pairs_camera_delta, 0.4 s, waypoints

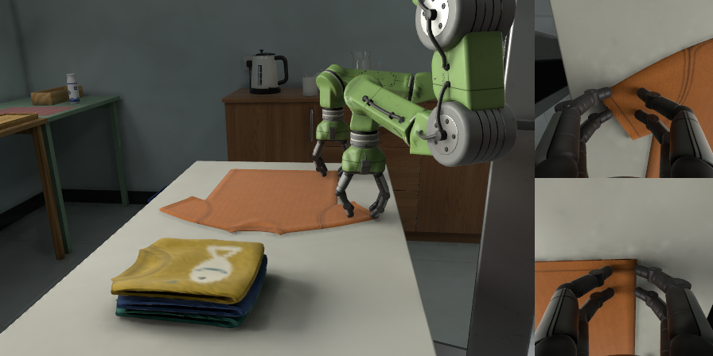R 188 -23 1330, 3 95 31, 98 2 -18, 29, tips 18 -23 146, 18 23 147, -18 23 147, -18 -23 147. L 213 70 1039, 3 95 31, -98 -3 18, 34, tips 18 25 147, 18 -25 146, -18 -25 146, -18 25 146. Base. Camera 413, -3 -95 -31

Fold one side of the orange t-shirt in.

R: position x=+0 y=+4 z=+1 grip=+1 thumb thumb_x=+0 thumb_y=-1 thumb_z=+1 index index_x=+0 index_y=+0 index_z=+0 middle middle_x=+0 middle_y=+0 middle_z=+0 ring ring_x=+0 ring_y=+0 ring_z=+0 | L: position x=+0 y=+3 z=+1 grip=+1 thumb thumb_x=+0 thumb_y=+0 thumb_z=+0 index index_x=+0 index_y=+0 index_z=+0 middle middle_x=+0 middle_y=+0 middle_z=+0 ring ring_x=+0 ring_y=+0 ring_z=+0 | base forward=+0 left=+0 turn_left=+0.0
